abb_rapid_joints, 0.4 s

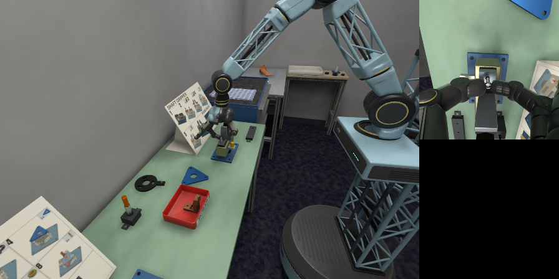R joints 13 33 20 106 -16 43 23, 707 29 985, 1 0 -100, 99 -14 1, 5, tips 0 -17 158, 30 117 163, 0 12 160, -30 116 164. Torso joints 530. Camera 573 858 1511, 19 -82 -53, -98 -20 -4
MoveAbsJ [12.7,33.2,19.9,105.5,-15.6,43.2,23.3], vmax, fine, tool0;
g_MoveTo 5.4;
Set_thumb [0.0,-16.6,157.7];
Set_index [30.3,117.3,163.5];
Set_middle [0.0,12.1,160.4];
Set_ring [-30.3,115.8,164.0];
Set_torso [529.7];

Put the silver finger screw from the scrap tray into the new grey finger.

MoveAbsJ [12.7,33.6,19.8,105.6,-15.9,42.8,23.1], vmax, fine, tool0;
g_MoveTo 1.8;
Set_thumb [0.0,-15.8,157.1];
Set_index [30.3,119.6,161.0];
Set_middle [0.0,9.7,159.5];
Set_ring [-30.3,115.9,163.9];
